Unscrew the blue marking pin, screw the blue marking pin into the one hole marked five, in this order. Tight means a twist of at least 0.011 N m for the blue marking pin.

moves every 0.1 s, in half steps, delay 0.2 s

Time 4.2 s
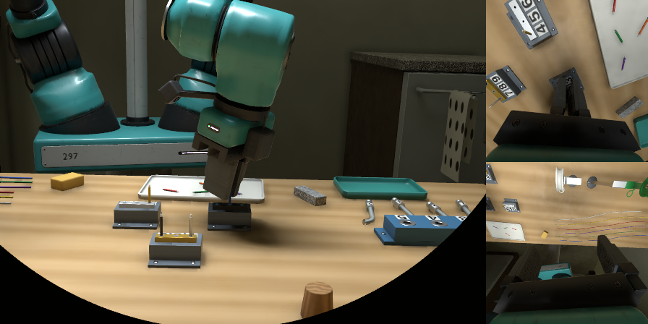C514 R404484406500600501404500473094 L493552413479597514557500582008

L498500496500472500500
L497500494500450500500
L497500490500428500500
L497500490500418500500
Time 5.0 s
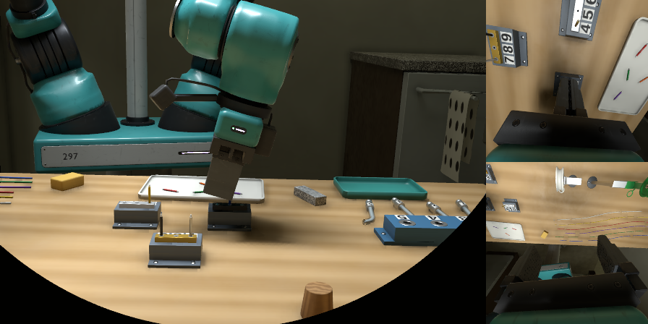C514 R404484406500600501404500473094 L493552411474597498492500600002

L503500494500422500500
L504500496500440500500
L502500498500462502500
L500500500500480502500
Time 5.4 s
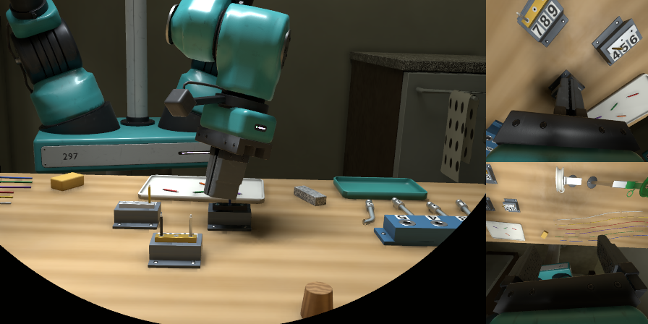C514 R404484406500600501404500473094 L494552409481597483435501576002

hold
hold
L500500500502488500500
L504500498502474500500
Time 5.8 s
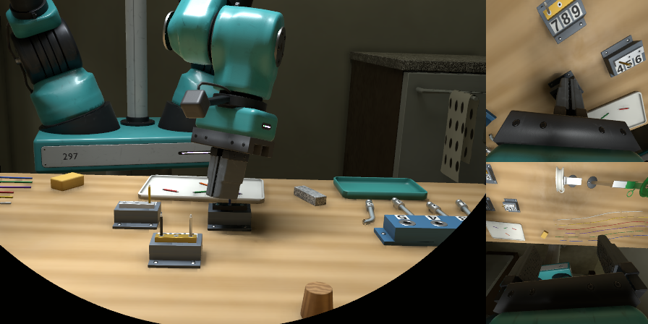C514 R404484406500600501404500473094 L494552408484596479422501563002

L506500497500456500500
L508498497500442500500
L508498497500436500500
L510498497500434500500
